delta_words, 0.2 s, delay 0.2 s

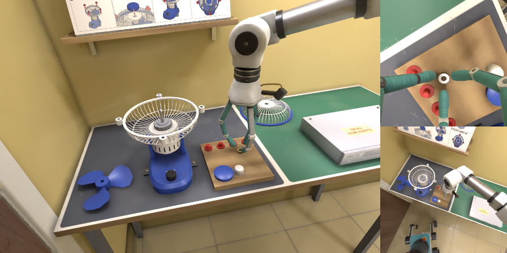R 117 409 482, 0 100 -1, -77 -1 -64, 26, tips 0 -20 200, 17 10 199, -17 10 200. Base. Camera 454, -4 57 82, 100 8 0

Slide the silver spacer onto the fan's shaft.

R left 3 down 21 away 1 tipaway 0 open 1t500500500i500500500m500500500 B500500500
